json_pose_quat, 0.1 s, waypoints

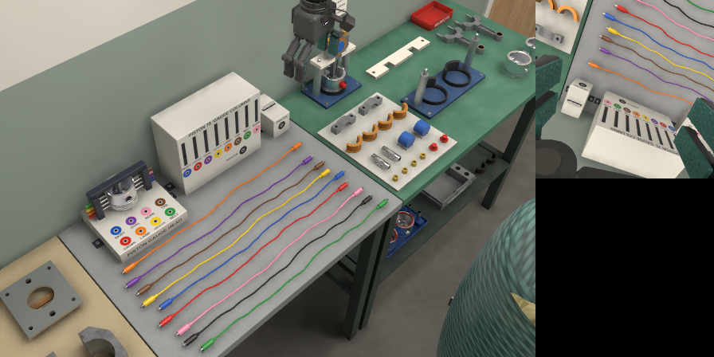R 702 -211 385, 0 0 -100, 0 100 0, 112. Camera 131 654 1174, 41 -52 -75, -78 -63 0
{"arm": {"position": [0.702, -0.211, 0.385], "rotation": [0.000, 0.000, 1.000, 0.000], "gripper": 0.112}}

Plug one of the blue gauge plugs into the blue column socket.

{"arm": {"position": [0.702, -0.211, 0.345]}}
